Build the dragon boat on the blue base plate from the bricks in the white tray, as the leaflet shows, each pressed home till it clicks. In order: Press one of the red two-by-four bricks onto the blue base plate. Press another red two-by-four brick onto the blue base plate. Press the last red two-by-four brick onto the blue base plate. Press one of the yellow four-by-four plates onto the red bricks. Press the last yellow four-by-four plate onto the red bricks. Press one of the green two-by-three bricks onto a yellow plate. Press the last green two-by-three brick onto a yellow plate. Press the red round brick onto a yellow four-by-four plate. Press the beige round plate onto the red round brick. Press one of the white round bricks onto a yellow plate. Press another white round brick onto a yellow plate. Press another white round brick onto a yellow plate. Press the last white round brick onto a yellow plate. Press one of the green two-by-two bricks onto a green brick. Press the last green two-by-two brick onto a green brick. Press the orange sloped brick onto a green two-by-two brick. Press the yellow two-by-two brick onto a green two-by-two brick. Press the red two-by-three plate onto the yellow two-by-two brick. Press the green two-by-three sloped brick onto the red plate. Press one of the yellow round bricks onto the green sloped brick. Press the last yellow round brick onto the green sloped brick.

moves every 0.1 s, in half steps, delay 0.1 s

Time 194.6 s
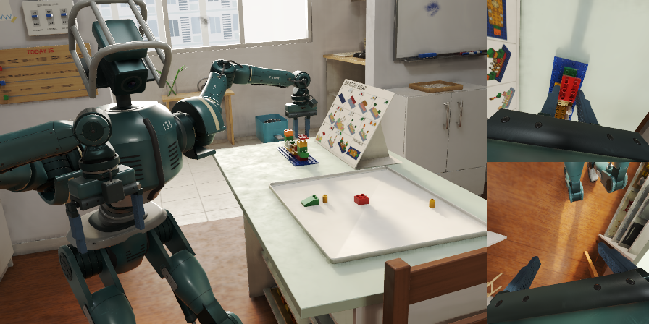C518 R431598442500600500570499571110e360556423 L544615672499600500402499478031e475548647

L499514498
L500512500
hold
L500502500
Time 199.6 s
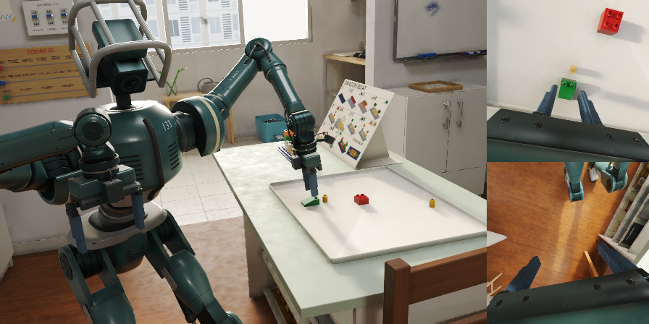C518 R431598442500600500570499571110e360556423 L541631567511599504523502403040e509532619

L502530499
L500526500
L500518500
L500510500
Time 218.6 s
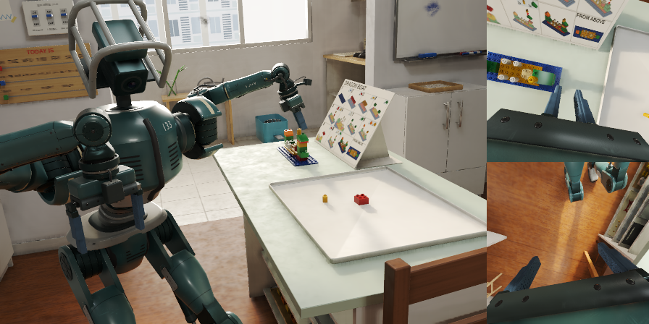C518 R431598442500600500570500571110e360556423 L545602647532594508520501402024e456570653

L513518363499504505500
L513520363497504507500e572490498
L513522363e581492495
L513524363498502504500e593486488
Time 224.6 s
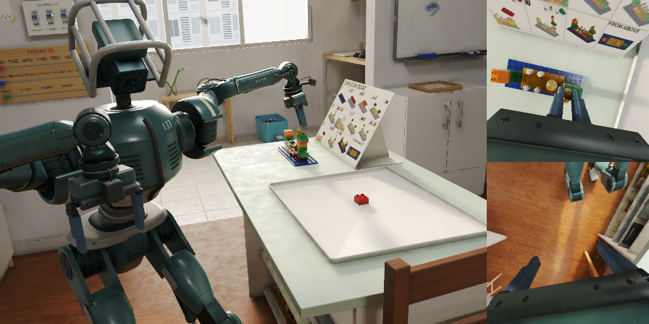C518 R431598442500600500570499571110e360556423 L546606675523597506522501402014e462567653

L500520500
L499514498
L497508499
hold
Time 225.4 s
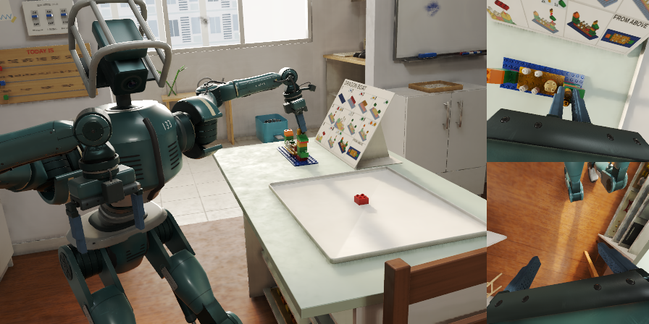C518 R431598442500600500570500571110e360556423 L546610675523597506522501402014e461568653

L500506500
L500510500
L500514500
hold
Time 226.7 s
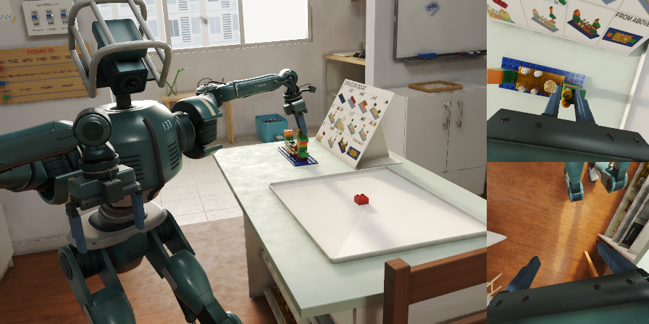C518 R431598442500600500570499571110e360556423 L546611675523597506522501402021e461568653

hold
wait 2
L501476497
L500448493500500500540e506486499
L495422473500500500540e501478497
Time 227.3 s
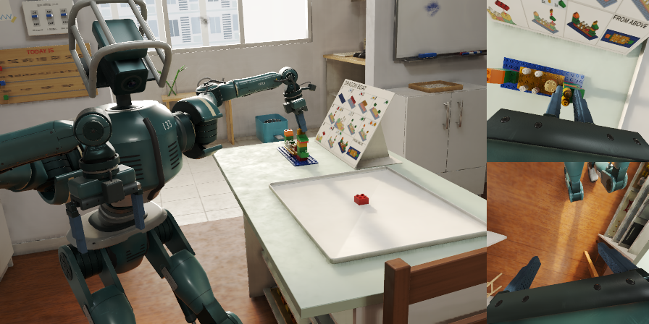C518 R431598442500600500570500571110e360556423 L546606674523597506522501402020e462567653

L490410445500500500540
L484414416500500500537
L478426396
L477446385
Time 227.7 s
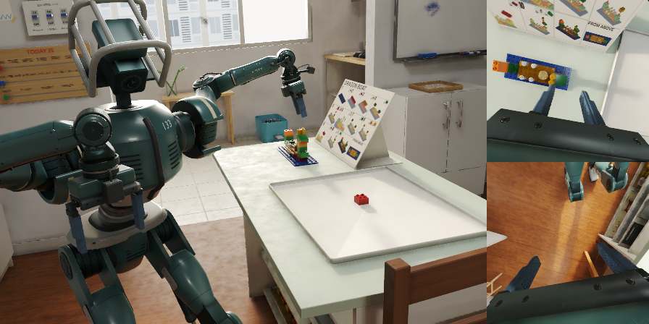C518 R431598442500600500570500571110e360555423 L544590661523597506522501402051e460561652

L477466390
L483494412e495498499
L487512437
L494514466
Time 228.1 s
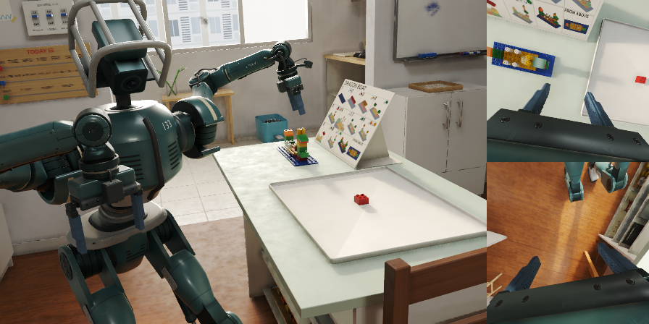C518 R431598442500600500570500571110e360556423 L539585639523597507522502402066e457557651

hold
hold
hold
hold
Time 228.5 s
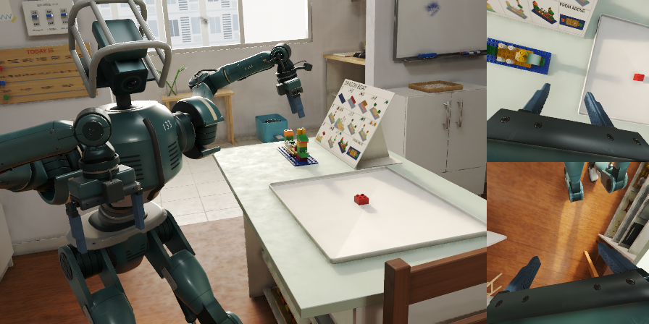C518 R431598442500600500570500571110e360556423 L539586638523597506522501402066e457558651

hold
hold
hold
hold
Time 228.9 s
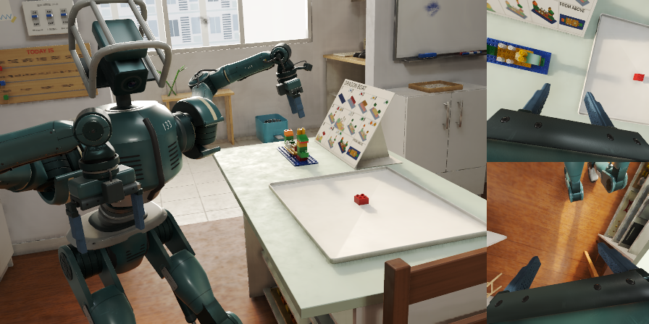C518 R431598442500600500570500571110e360556423 L539586638523597506522501402066e457558651

hold
hold
hold
hold
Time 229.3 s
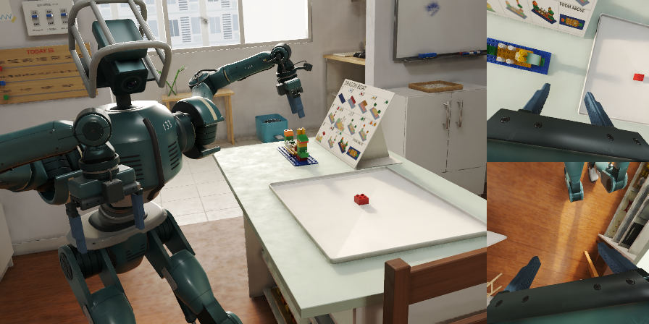C518 R431598442500600500570500571110e360556423 L539586638523597506522501402066e457558651

done
